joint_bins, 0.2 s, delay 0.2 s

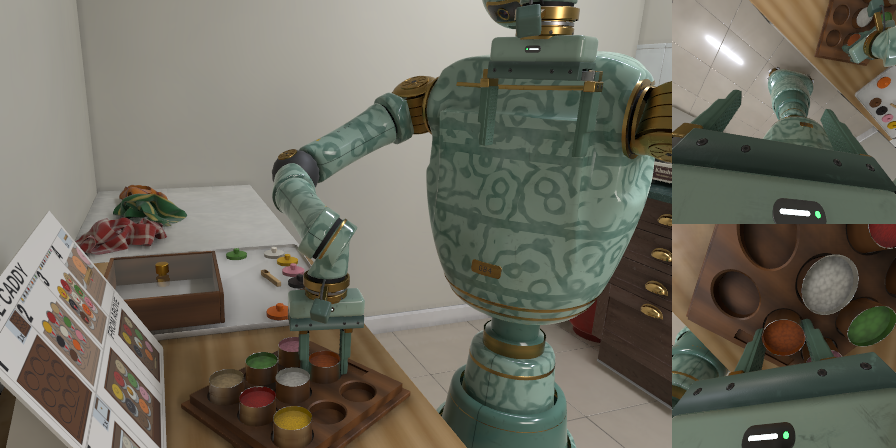R joints 70 21 -85 85 -145 101 -21, 482 -81 857, 1 -1 -100, 81 -58 1, 49. L joints 127 41 -88 116 -100 122 -144, 357 152 1222, -1 -1 -100, 0 -100 1, 110. Torso joints 357. Base. Camera 988 446 1296, -68 -68 -27, -71 70 2

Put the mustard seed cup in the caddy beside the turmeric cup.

129 128 128 129 128 129 128 149 128 128 128 128 128 128 128 255 128 128 128 128
